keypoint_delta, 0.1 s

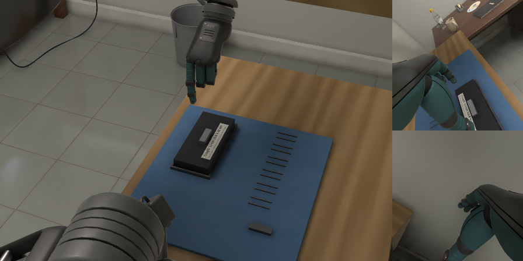R 35 520 210, 0 100 0, 93 0 -36, 96, tips 15 -12 123, 21 106 124, 4 106 125, -13 107 122. L 4 674 917, 1 100 0, 36 0 93, 54, tips 15 0 124, 15 -93 125, 7 -44 74, -10 -40 65. Camera 830, -1 66 75, 100 1 0

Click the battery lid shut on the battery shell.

R500500500499500499499500499 L498499504502499504498499496t500500500i500500500m500500500r500500501
